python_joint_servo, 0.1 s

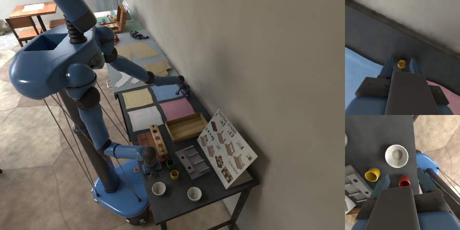R joints 24 -9 121 0 -112 48, 345 -334 942, 1 0 -100, -95 -31 -1, 77. L joints 34 37 35 0 -49 0, 601 562 839, 32 22 -92, 55 -84 0, 44. Torso joints 781. Base. Camera 481 -965 2015, -1 73 -68, 100 -1 -3
right.servo_j([0.422, -0.158, 2.113, 0.002, -1.947, 0.832])
right.gripper.move(0.077)
left.servo_j([0.587, 0.647, 0.612, 0.000, -0.859, -0.005])
left.gripper.move(0.044)
torso.move(0.781)
base.move(0.000, 0.000, 0.000)

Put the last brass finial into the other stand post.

left.servo_j([0.587, 0.649, 0.606, 0.000, -0.856, -0.005])
left.gripper.move(0.004)
